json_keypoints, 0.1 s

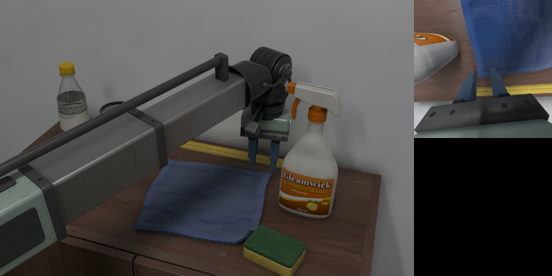R 534 -689 48, 0 0 -100, 38 92 0, 32. Camera -320 -415 662, 84 -15 -53, -17 -99 1
{"arm": {"points": [534.4, -688.8, 168.1, 524.0, -713.4, 48.2, 544.1, -665.0, 48.0]}}

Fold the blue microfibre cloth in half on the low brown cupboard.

{"arm": {"points": [534.4, -688.8, 162.4, 522.5, -712.7, 42.6, 545.6, -665.7, 42.3]}}
